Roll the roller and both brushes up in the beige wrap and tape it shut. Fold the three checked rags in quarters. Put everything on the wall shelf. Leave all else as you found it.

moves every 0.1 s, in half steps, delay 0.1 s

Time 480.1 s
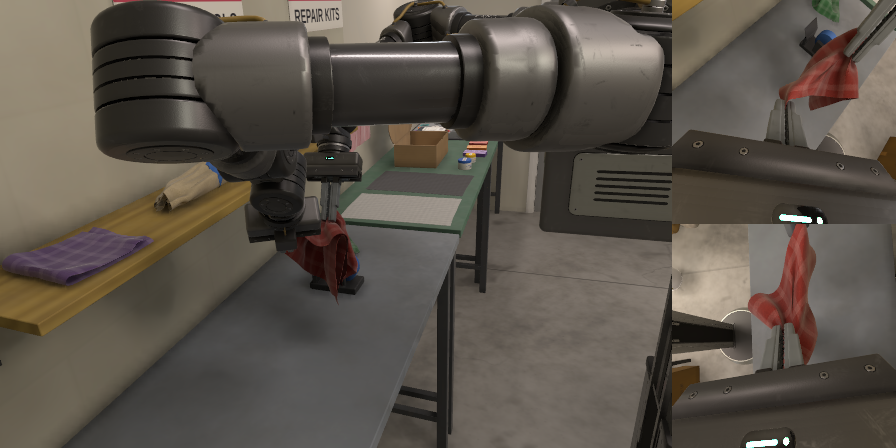C522 R489589472486583446403500524014e545507546 L472588445490575566599501515002e468508344

R503494505 L497482497486496504500
R503496505 L497478495484494505500
R503496505 L497474495482492505500
R503496505 L496474492481492506500
R506500506496506501500 L498474493481494506500
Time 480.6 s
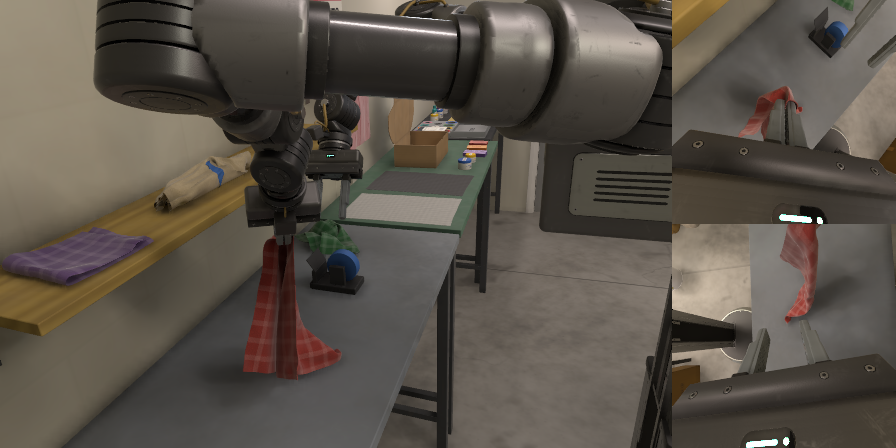C522 R490587473487583446403500524040e546507547 L471583443484583554598506519002e469496352

R512504508491512503500 L498474493482494505500
R521508513485518506500 L497474495480492504500
R529508520482524509503 L497474495479492506500
R533508521480526510500 L499474496481494506500
R531510521480528510500 L497474495481494506500
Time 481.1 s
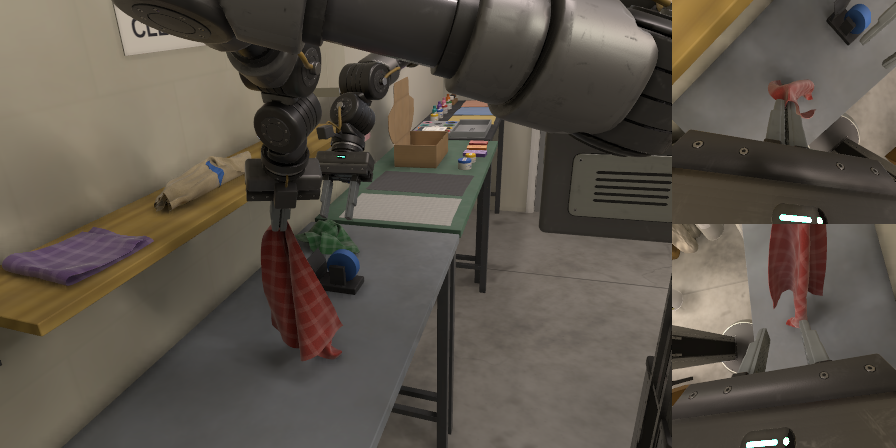C522 R495589476474575440408499538043e560515558 L470576441477590538596515523002e473483364

R527512515480528510500 L496474494481492506500
R522514509479526512500 L496476492483492507500
R520518504480524515500e565554526 L496478492483492507500
R517522499480524517500e558558517 L496476494481492506500
R513524494480524517500 L497476497481492506500
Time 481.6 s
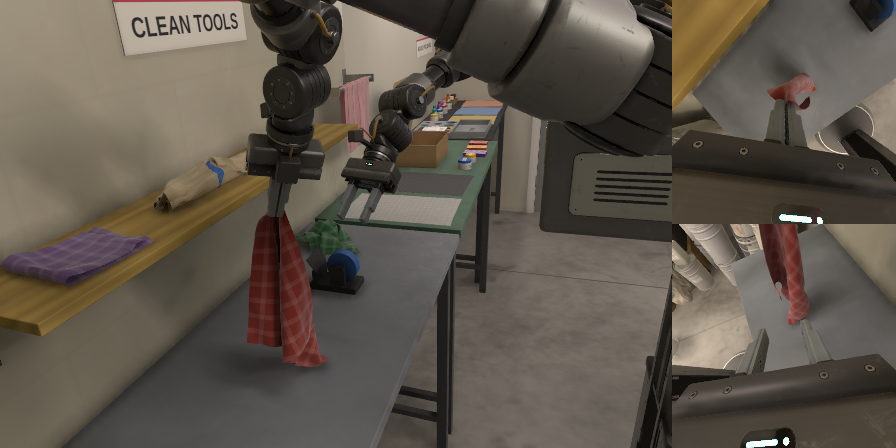C522 R501593479451559436420498560043e577530566 L469570440470593521593524526002e479473375

R509526490481524519500 L497476495483492507500
R509526486483524520500 L497476495483492507500e531468546
R507528484483524520500 L496476494481492506500
R506530481483524520500 L497474495482492509500
R506530483483524520500 L497476495483492507500
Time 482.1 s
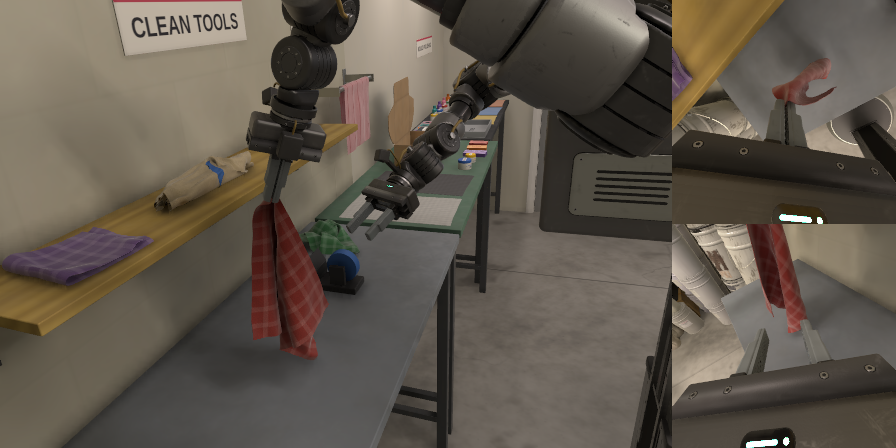C522 R504600476429539441436498577043e587551564 L468563439464593502590534528002e486465387

R507530485482524522500 L497476495483492507500
R507528485483522520500 L497478495483494507500
R506520489489518515500 L497482497487496506500
R503512490492512510500 L499488497492496504500
hold
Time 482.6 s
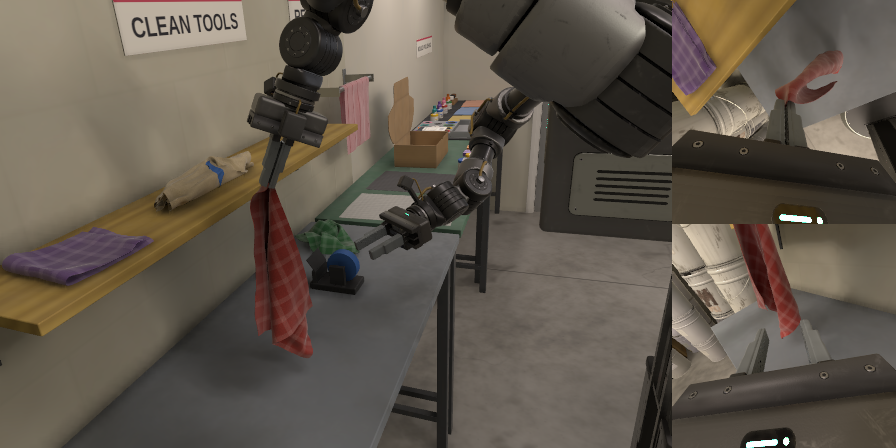C522 R506607473414519453452500588043e594569555 L468557438459590488586543528002e492462395

R499502496
hold
R500500500
hold
hold
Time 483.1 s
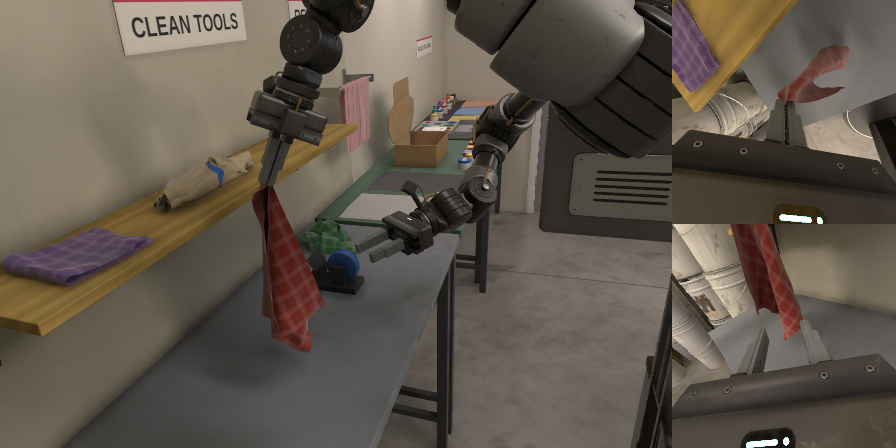C522 R505608473413518453453500588043e594570555 L467557438459590487586543528002e492462395

hold
R500498500
hold
hold
hold
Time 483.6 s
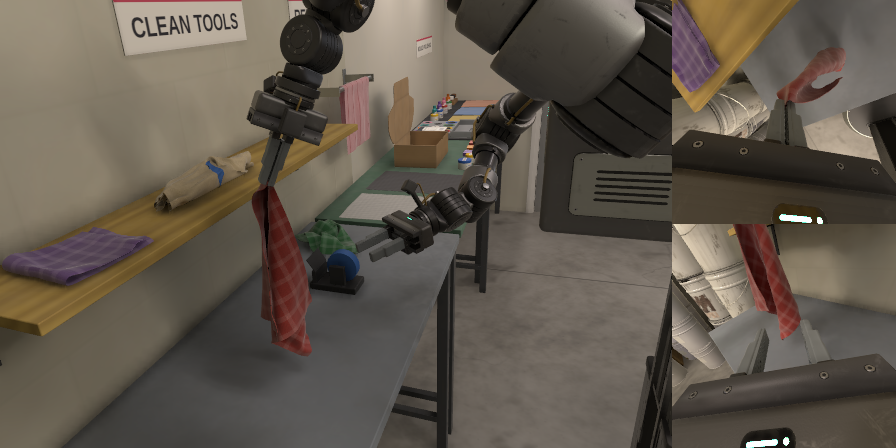C522 R505607473413518453453500588043e594570555 L467557438459590487586543528002e492462395

hold
hold
hold
hold
hold
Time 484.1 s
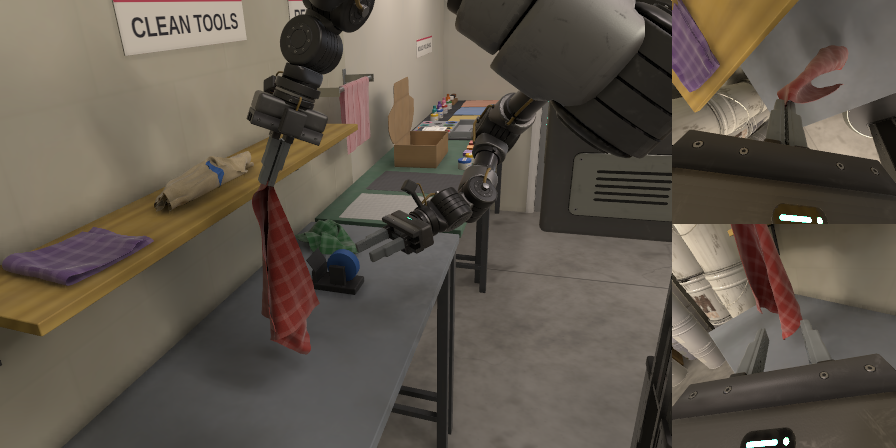C522 R505607473413518453453500588043e594570555 L467557438459590487586543528002e492462395

hold
hold
hold
hold
hold
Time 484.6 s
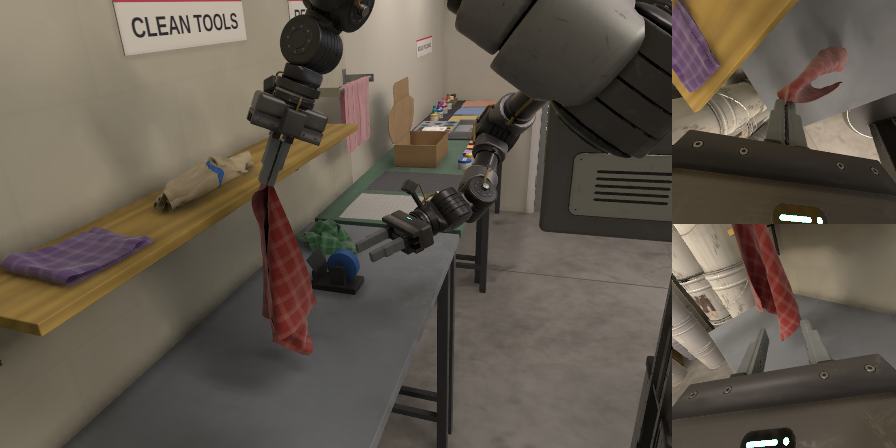C522 R505607473413518453453500588043e594570555 L467557438459590487586543528002e492462395

hold
hold
hold
hold
hold
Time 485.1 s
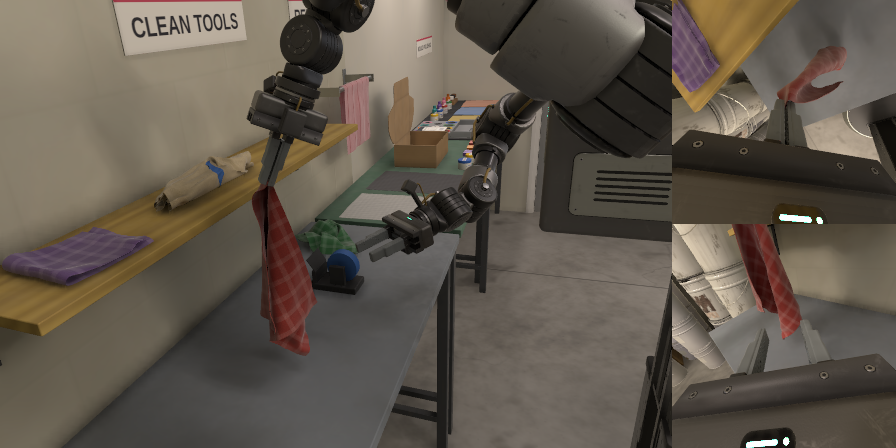C522 R505607473413518453453500588043e594570555 L467557438459590487586543528002e492462395

hold
hold
hold
hold
hold
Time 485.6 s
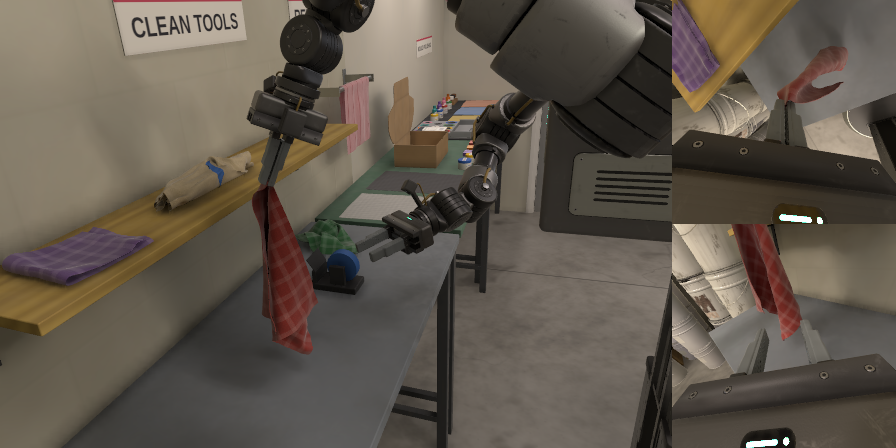C522 R505607473413518453453500588043e594570555 L467557438459590487586543528002e492462395

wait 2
R494502494500496500500
R488504486500492500500
R478508476500486500500
R470512469501482498497
R468512464503480499500e446488491
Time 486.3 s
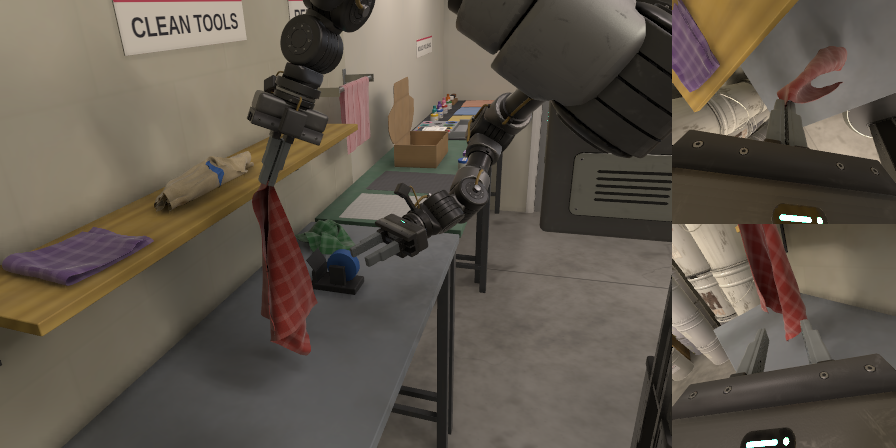C522 R501609468418518445444500583043e588569554 L468557438458590487586544528002e492462395

R469510465503480499500
R469510465501478498500
R470512463501478498497
R469512465503480499500
R469512465503482499500
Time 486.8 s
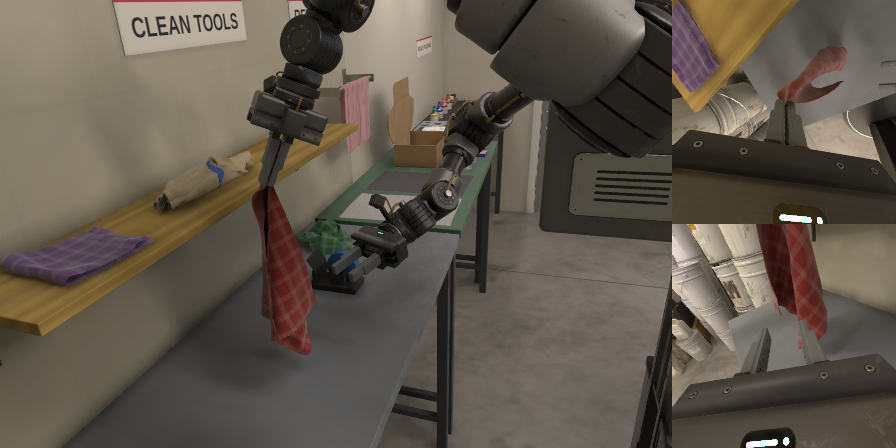C522 R493612458431519431429500571037e574567549 L468557438459590487586544528002e492462395

R469510465501484498500
R468510462501484498497
R470510463503488499500
R470510463
R472510463500498500500
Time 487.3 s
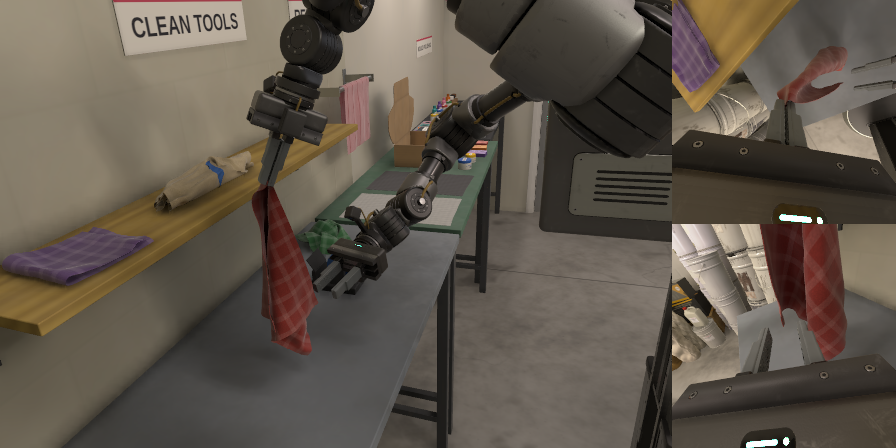C522 R484615448439521423421500562034e563568542 L467557438459590487586543528002e492462395

R474510464
R480508472
R487504483500500500497
R494502492500500500497
R498500499
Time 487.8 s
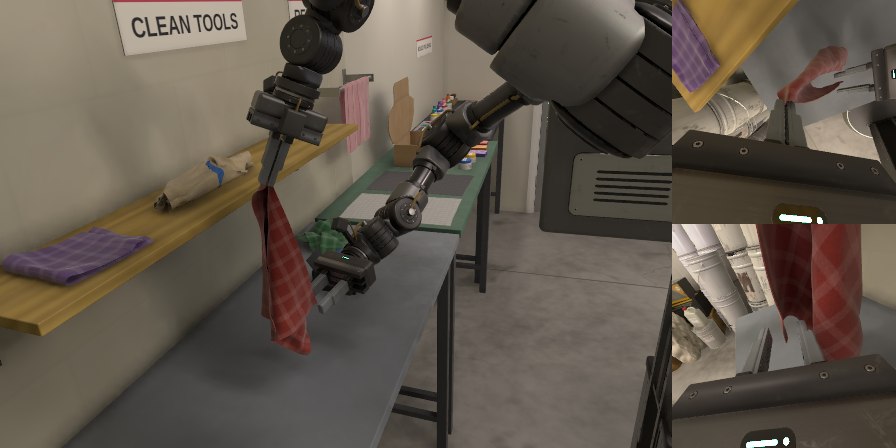C522 R479617442440521423421500561034e558570535 L467557437459590487586543528002e492462395

hold
R500498500500500500497
hold
hold
hold
R500500500500500500491
